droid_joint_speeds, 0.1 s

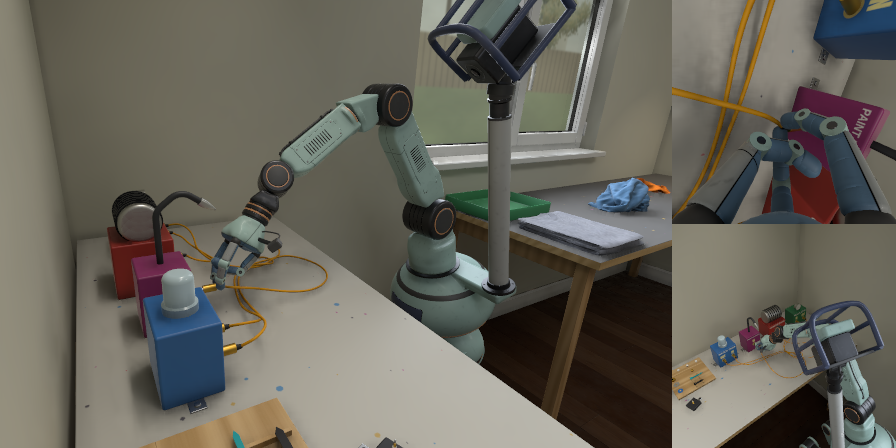R joints -4 13 97 31 20 -12, 637 96 852, 59 24 -77, 80 -25 54, 15, tips 0 29 102, 9 -1 141, -9 0 141. Torso joints 49. Base. Camera 833 855 1243, -50 -81 -32, -86 51 4

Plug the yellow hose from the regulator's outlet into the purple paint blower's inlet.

[0.00, -0.01, 0.01, 0.00, 0.00, 0.00, 0.87, 0.000, 0.000, 0.000, 0.000, 0.000, 0.000, 0.000, 0.000, 0.000, 0.000, 0.000, 0.000, 0.00]
